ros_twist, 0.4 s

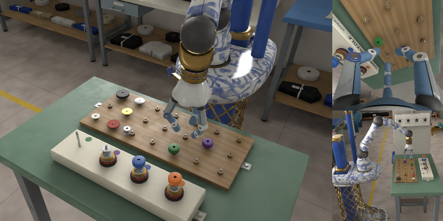R 515 135 981, 1 -1 -100, -54 84 -2, 39, tips 0 -27 147, 24 14 146, -24 14 146. Base. Camera 1065 374 1498, -69 -38 -62, -50 87 2

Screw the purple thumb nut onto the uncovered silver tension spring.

twist: {linear: {x: -0.096, y: 0.092, z: -0.070}, angular: {x: 0.01, y: 0.02, z: 1.29}}
gripper: {position: 0.039}
thumb: {thumb_x: 0.000, thumb_y: 0.000, thumb_z: 0.000}
index: {index_x: 0.000, index_y: 0.000, index_z: 0.000}
middle: {middle_x: 0.000, middle_y: 0.000, middle_z: 0.000}
cmd_vel: {linear: {x: 0.000, y: 0.000}, angular: {z: 0.000}}
